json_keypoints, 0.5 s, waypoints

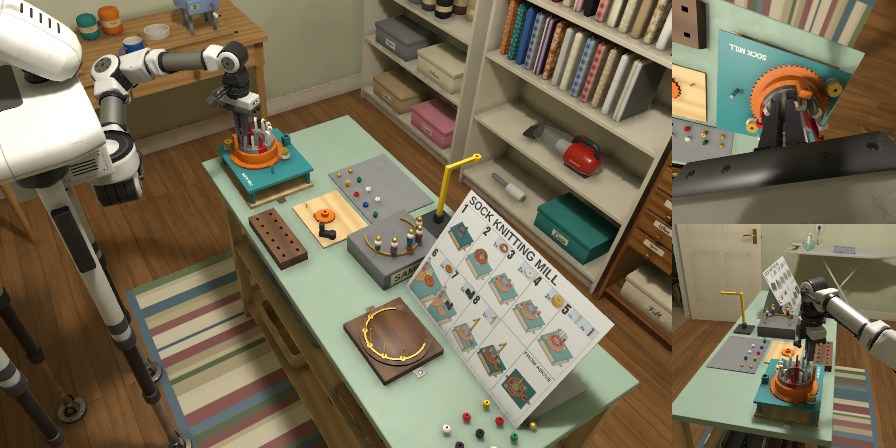R 614 109 184, -1 0 -100, -50 87 0, 5. Base. Camera 179 -1167 1083, 36 62 -69, 86 -50 0
{"arm": {"points": [614.2, 108.9, 304.1, 619.9, 97.5, 184.1, 607.2, 119.5, 184.1]}, "base": [0.0, 0.0, 0.000]}

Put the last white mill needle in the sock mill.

{"arm": {"points": [614.3, 109.0, 274.0, 618.6, 99.9, 154.0, 608.6, 117.2, 154.0]}}
